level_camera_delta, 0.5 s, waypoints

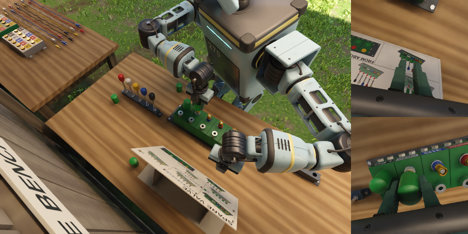R 85 741 517, 2 100 1, 80 -1 -60, 35. L 154 734 219, 0 100 0, 85 0 -52, 14. Base. Camera 904, -3 85 52, 100 3 0

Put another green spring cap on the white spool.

R500543500500500500465 L500500500 B500500500
